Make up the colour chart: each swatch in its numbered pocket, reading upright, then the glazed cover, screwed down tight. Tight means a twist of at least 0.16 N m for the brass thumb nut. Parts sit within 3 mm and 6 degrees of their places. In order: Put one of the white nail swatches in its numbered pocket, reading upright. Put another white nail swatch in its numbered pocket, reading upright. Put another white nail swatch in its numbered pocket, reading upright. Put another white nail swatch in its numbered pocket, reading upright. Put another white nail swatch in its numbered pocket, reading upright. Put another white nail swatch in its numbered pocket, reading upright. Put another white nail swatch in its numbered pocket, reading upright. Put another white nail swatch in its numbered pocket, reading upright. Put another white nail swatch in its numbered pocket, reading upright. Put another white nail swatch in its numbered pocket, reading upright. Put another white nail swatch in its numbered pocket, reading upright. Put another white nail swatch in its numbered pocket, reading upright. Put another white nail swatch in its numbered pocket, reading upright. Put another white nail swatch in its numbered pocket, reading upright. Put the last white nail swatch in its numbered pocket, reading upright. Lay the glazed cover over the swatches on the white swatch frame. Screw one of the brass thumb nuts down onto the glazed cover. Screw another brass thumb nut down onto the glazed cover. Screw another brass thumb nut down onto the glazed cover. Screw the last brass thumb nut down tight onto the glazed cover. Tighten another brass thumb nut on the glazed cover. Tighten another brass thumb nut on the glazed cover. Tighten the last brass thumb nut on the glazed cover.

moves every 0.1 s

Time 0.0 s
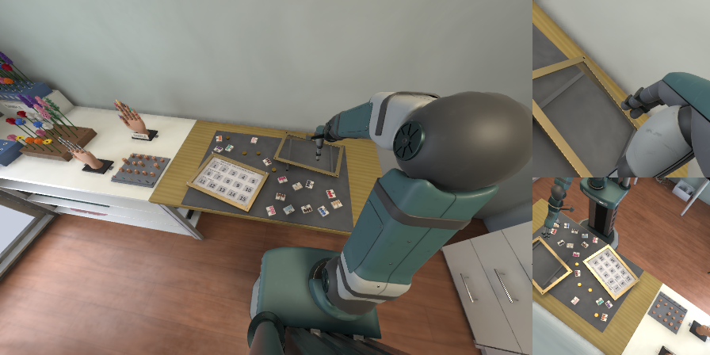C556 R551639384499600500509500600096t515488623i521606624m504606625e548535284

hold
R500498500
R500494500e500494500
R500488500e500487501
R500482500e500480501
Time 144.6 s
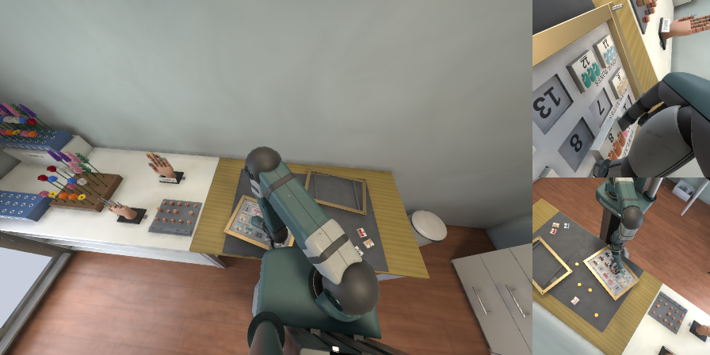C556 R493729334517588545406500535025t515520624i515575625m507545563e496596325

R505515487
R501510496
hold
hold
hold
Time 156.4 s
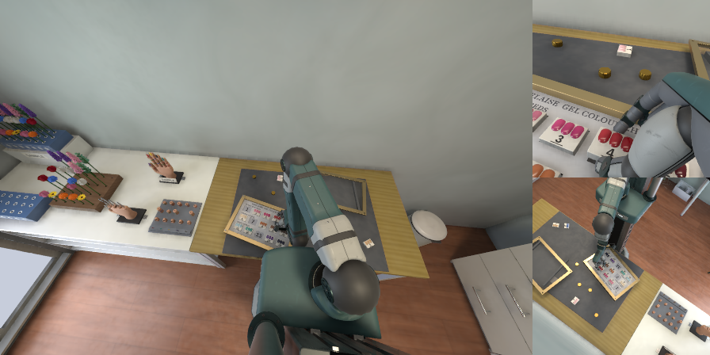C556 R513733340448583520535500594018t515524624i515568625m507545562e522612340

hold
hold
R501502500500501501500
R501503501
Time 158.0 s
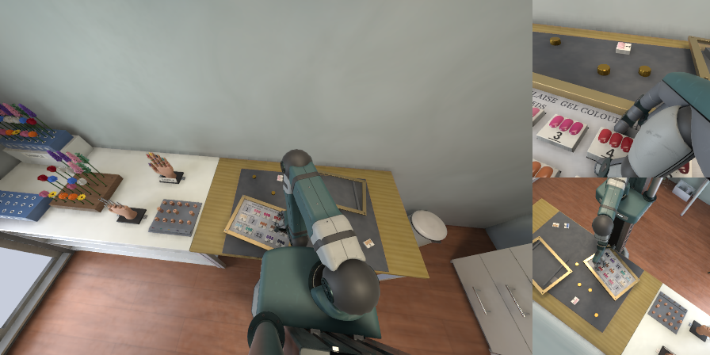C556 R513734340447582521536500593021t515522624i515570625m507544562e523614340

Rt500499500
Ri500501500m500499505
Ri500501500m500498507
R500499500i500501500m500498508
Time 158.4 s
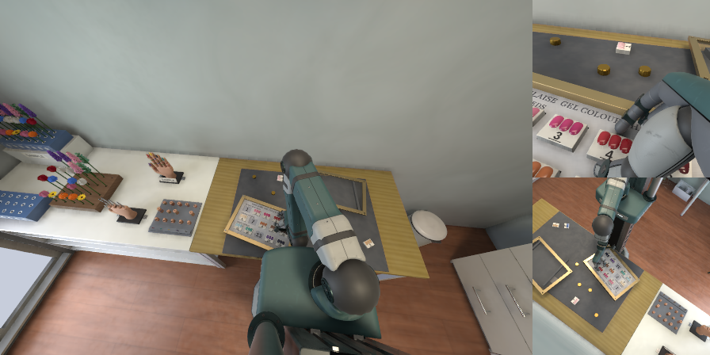C556 R513734340447582521536500593022t515521624i515572625m507543566e522614340

R500496500i500501500m499500506
R500494500m499501505
R501492500
R501494500
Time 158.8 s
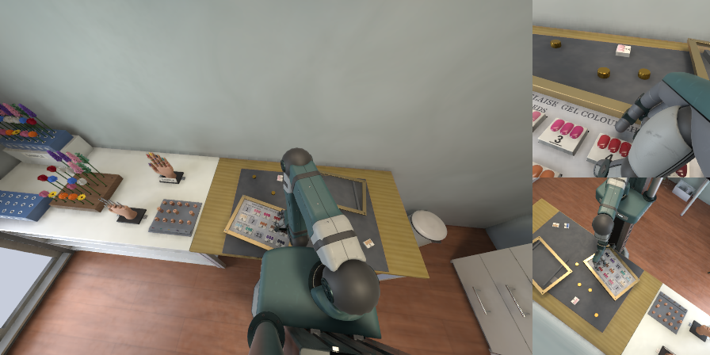C556 R513732340447582521536500593023t515521624i515573625m506543573e523612340

hold
R500499500
hold
hold
R502491501500501500500t500491500i500509500
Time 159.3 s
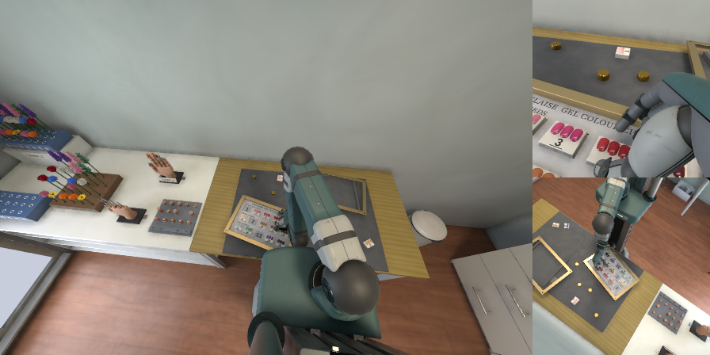C556 R513731340447582521536500593023t515521624i515574625m506543574e523611340

R506482503500502499500
R520479508499504497500
R535483513499507494500
R552489517498511493500
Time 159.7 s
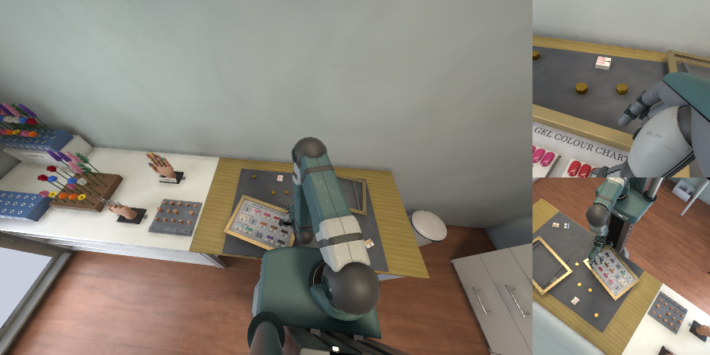C556 R523724345453585524543498590036t515512624i515582625m506543574e530602341

R565496518497513491500
R572499514497514491500
R575499508496514491500
R576499501495514491500
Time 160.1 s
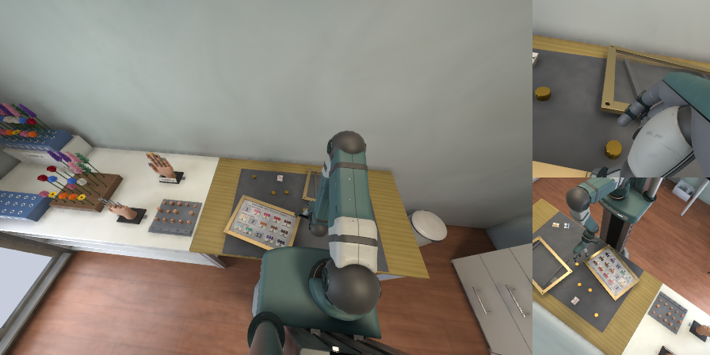C556 R552723350469591527559497580036t515512624i515582625m506543574e555595340

R577499496495514491500
R578499489494514492500
R577499482493514493500
R576500475492513493500
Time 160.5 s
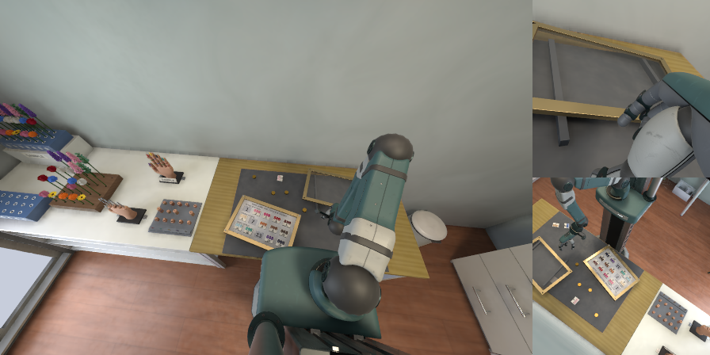C556 R583723346483596523573496568036t515512624i515582625m506543574e580590332

R575500469492513494500
R573500462492513495500
R569500456492513495500
R565502450492513496500
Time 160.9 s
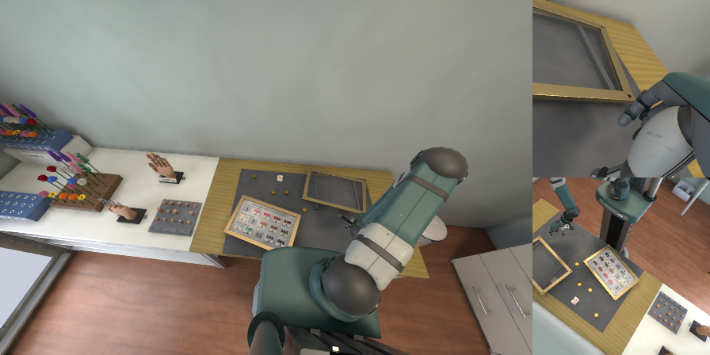C556 R611723331493599515584497554036t515512624i515582625m506543574e600586316

R561505446492512497500
R550515450492510498500
R537525458494508499500
R521525473496505499500
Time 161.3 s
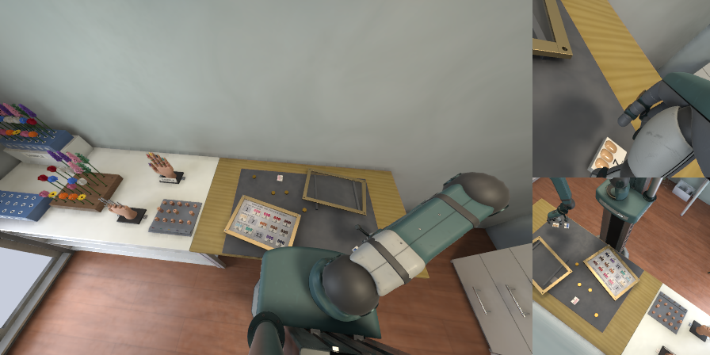C556 R630730313497600506591500542036t515512624i515582625m506543574e615589301

R510519486
R503510495
hold
R501500499
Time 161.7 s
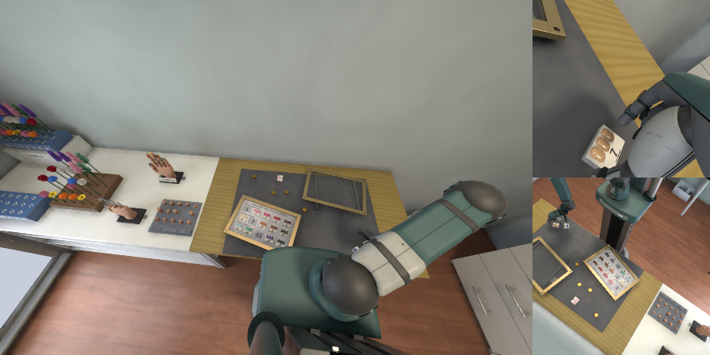C556 R631734311498600505591500542036t515512624i515582625m506543574e618594299

hold
hold
hold
R500506500t500506500i500495500
R501511500
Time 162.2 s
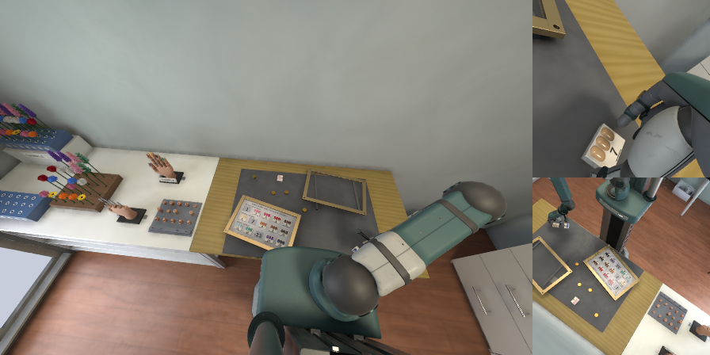C556 R631735311498600505591500542033t515514624i515580625m506543574e618595299

R501510501i500495500
Rt500504500i500495500
Rt500503500i500495500
R499500500499498499500t500503500
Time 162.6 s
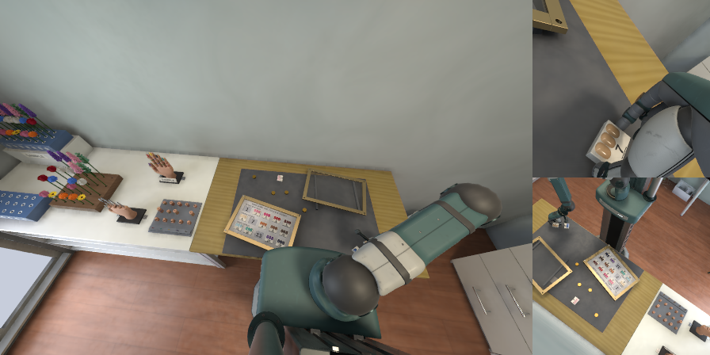C556 R632737311498600505591500542026t515518624i515575625m506543574e619597299

R499500501494489496500t500501500i500498500
R498500502487479493500t501506499i501494499m500500498
R497500503482469487500t501507499i501493499m500500497
R496501503480462482500t501508499i501492499
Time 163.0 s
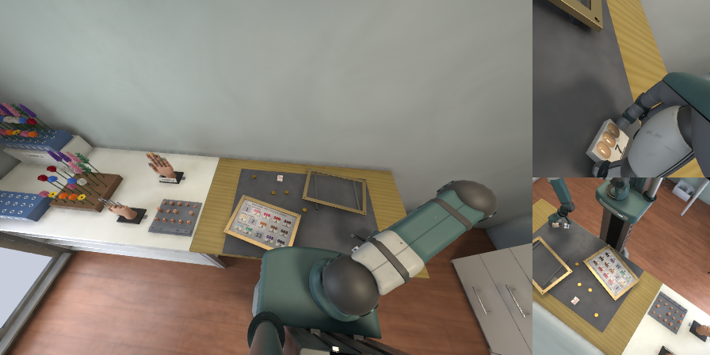C556 R631737311509599491577499564025t515519624i516574625m506543572e617597301

R494502502480461476500m500500497
R494502501482463473500t500507499i500492499m501500497
R494503500485470473500m501500497
R496503500489478476500m500500497
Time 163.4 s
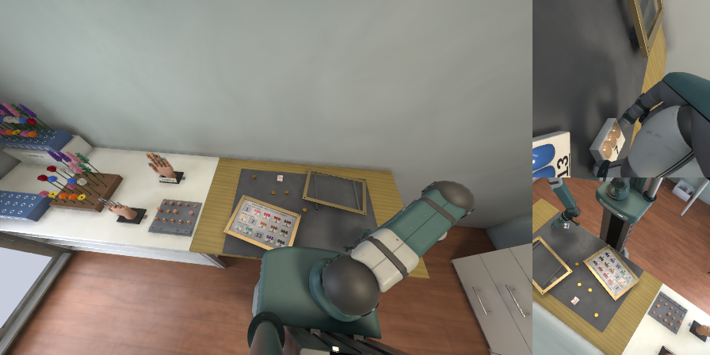C556 R631737311554582482532500595024t515520624i515574625m507544568e616605306

R497502500494487485500
R498499501m500500497
R499491502501500500500
R497481506502501504500m500500497
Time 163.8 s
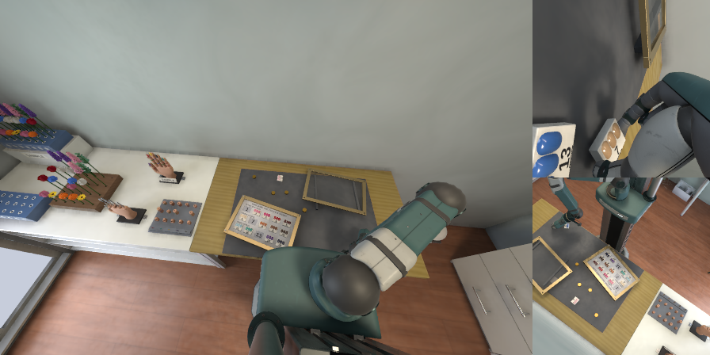C556 R630735312562577484525500597025t515519624i515574625m507544565e615609307

R489470520505503512500
R479466536507506521500
R467475550508510530500m500501499
R457487558507515535500
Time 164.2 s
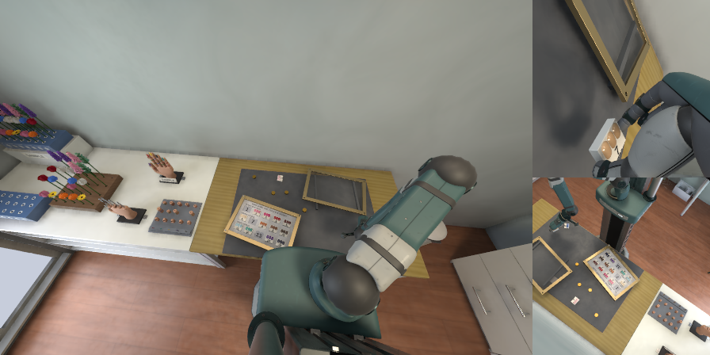C556 R619725327533593487535501594025t515519624i515574625m506544563e606589313

R449496559503518536500
R444499556499520535500
R438500551495522532500
R433500547491524529500
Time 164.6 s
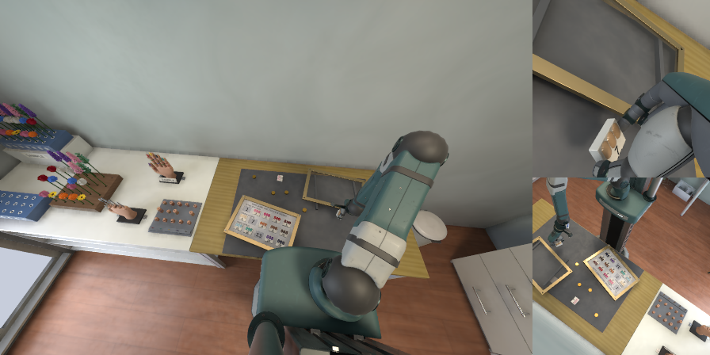C556 R594724348483597481555525580025t515519624i515574625m506545563e588579323

R428501541487525525500
R425502534484525520500
R421502527481525515500
R419502520479525510500t499507499
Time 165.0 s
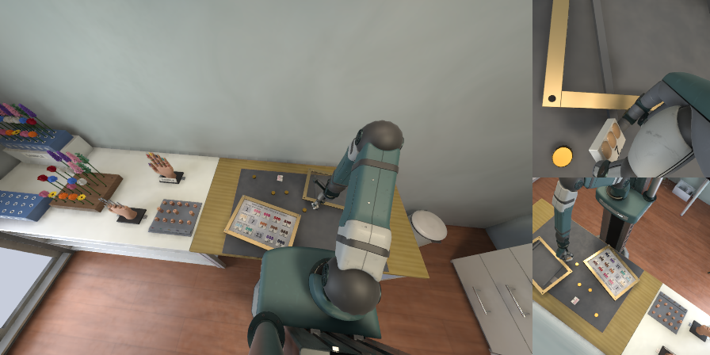C556 R563724360451582471567556548025t515519624i515574625m506545563e568580332

R418502512478525505500
R418502505477524499500
R418501498477522494500
R418501492477521488500
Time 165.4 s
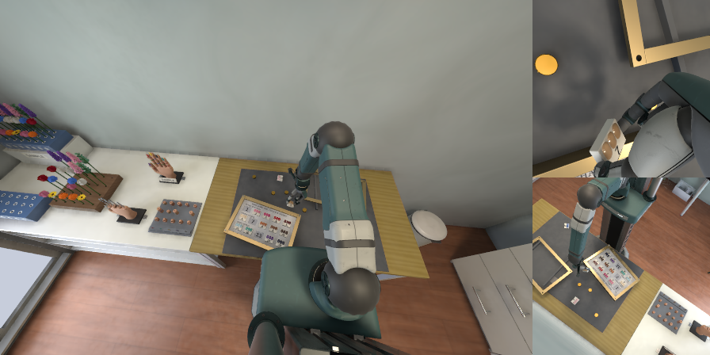C556 R533724360443575465577563510025t514519624i515574625m506545563e543585338

R419501484479519483500
R421500478481517477500
R423499472485515473500
R426501468489512470500
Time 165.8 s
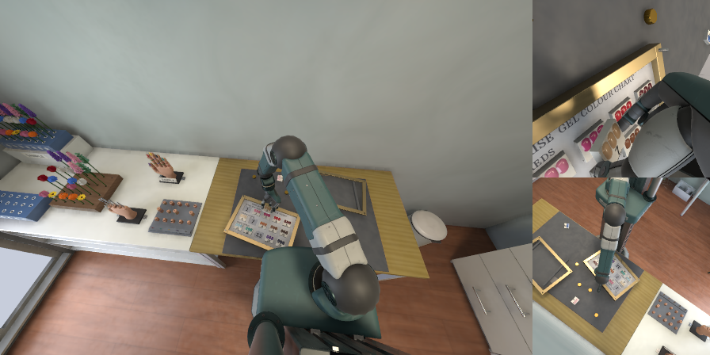C556 R496724349461582458592529473025t514519624i515574625m506545563e514595334

R438509468493509471500
R453517472496506476500
R475520482498503485500
R491518493499501494500
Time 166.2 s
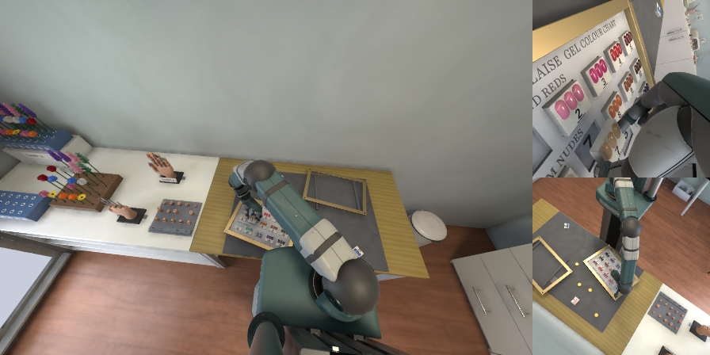C556 R480731339484588456594500465025t514519624i515574625m506545563e494611326

R500511500
R501504501
hold
hold
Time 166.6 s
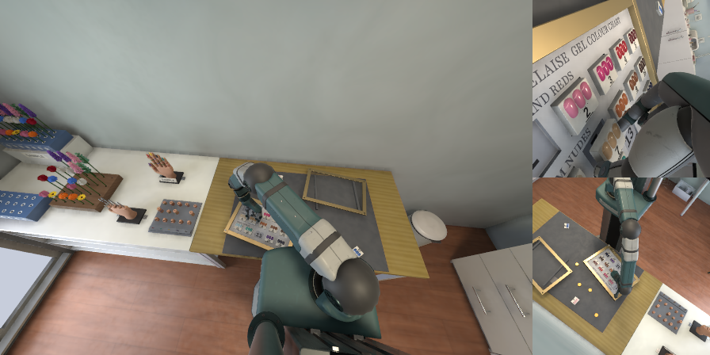C556 R480733339484588456594500465025t514519624i515574625m506545563e494614326

R501502501498499501500
R501503501497498501500
R500504501497498501500
R500504500
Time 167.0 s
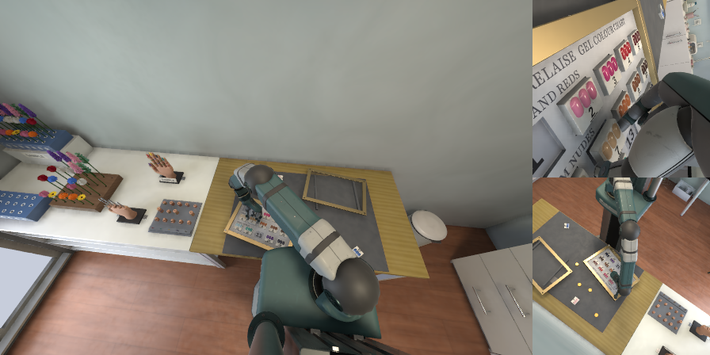C556 R480734339484587452595500468025t514519624i515574625m506545563e494616326

R500503500
hold
hold
Rt501505499i501494499
Rt500502500i500498500
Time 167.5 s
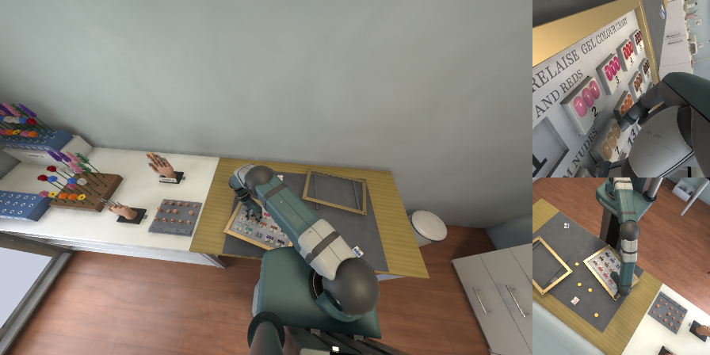C556 R480734339484587452595500468025t514519624i515574625m506545563e494618326

Rt500499500i500501500
Rt500497500i500503500
Rt500497500i500503500
hold
